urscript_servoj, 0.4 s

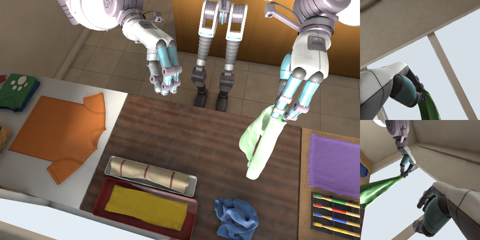R joints 113 46 -59 111 60 -43 10, 801 -37 1345, 69 27 -67, 33 70 63, 36, tips 22 30 153, 30 87 155, 6 87 154. L joints 151 58 -102 111 48 -57 76, 825 241 1368, 61 -10 -79, -79 -10 -60, 0, tips 22 -50 153, 32 -64 155, 6 -56 153. Torso joints 434. Base. Camera 1102 118 1812, -42 -17 -89, -26 96 -7
servoj([1.9711, 0.8038, -1.0332, 1.9301, 1.0402, -0.7503, 0.1664]) # right
rq_move(177) # right
set_thumb([0.022, 0.030, 0.153]) # right
set_index([0.030, 0.087, 0.155]) # right
set_middle([0.006, 0.087, 0.154]) # right
servoj([2.6311, 1.0182, -1.7716, 1.9438, 0.8339, -0.9944, 1.3251]) # left
rq_move(255) # left
set_thumb([0.022, -0.050, 0.153]) # left
set_index([0.032, -0.064, 0.155]) # left
set_middle([0.006, -0.056, 0.153]) # left
set_torso([0.434])
set_base([0.000, 0.000, 0.0000])

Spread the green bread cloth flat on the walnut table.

servoj([1.8164, 0.8269, -0.9341, 2.0317, 0.8081, -0.7507, 0.4948]) # right
set_index([0.030, 0.087, 0.154]) # right
servoj([2.6595, 0.9689, -1.7538, 1.9120, 0.9006, -1.0829, 1.2302]) # left
set_thumb([0.025, -0.080, 0.140]) # left
set_index([0.028, -0.042, 0.145]) # left
set_middle([0.007, -0.051, 0.149]) # left
set_base([0.000, 0.000, -0.0001])
